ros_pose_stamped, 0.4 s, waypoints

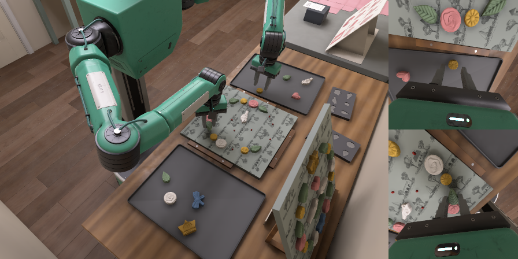R 447 -87 48, 0 0 -100, -70 -72 0, 25. L 510 232 44, 0 0 -100, -100 4 0, 40. Base. Camera 779 -651 810, -37 52 -77, 82 58 0
right_pose: {position: {x: 0.4470, y: -0.0871, z: 0.0480}, orientation: {x: 0.927, y: -0.375, z: -0.001, w: 0.001}}
right_gripper: {position: 0.0251}
left_pose: {position: {x: 0.5097, y: 0.2316, z: 0.0436}, orientation: {x: 0.692, y: -0.722, z: -0.001, w: 0.001}}
left_gripper: {position: 0.0401}
base: {forward: 0.0000, left: 0.0000, turn_left: 0.000}

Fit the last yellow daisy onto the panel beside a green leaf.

right_pose: {position: {x: 0.4465, y: -0.0863, z: 0.0326}, orientation: {x: 0.925, y: -0.379, z: 0.002, w: 0.004}}
right_gripper: {position: 0.0003}
left_pose: {position: {x: 0.5096, y: 0.2312, z: 0.0217}, orientation: {x: 0.692, y: -0.722, z: -0.001, w: 0.001}}
base: {forward: -0.0001, left: -0.0001, turn_left: 0.000}
